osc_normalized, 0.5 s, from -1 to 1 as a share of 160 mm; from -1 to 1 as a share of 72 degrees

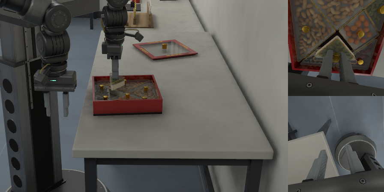R 426 -323 112, 0 0 -100, -81 -59 0, 38. L 341 26 107, 0 0 -100, 60 -80 0, 15. Base. Camera 1353 -1123 691, -56 73 -40, 79 62 2

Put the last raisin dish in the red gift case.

[0.000, 0.000, 0.000, 0.000, 0.000, 0.000, 0.31, 0.002, -0.004, -0.054, 0.000, 0.000, -0.007, 0.84, 0.000, 0.000, 0.000]
